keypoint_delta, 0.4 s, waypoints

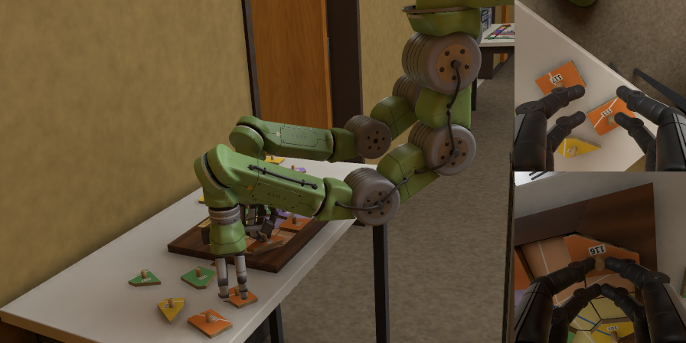R -54 605 1291, 0 100 0, -67 0 -75, 8, tips 18 -12 146, 18 12 146, -18 6 146, -18 -5 146. L -103 589 1016, 0 100 1, 7 1 -100, 36, tips 18 26 147, 18 -26 146, -18 -26 147, -18 26 147. Base. Camera 657, -3 32 95, 100 10 0

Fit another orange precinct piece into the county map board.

R500500502496500494506500505t500506497i500491497m500492496r500508497 L501499501t500500500i500501500m500500500r500500500 B500500500
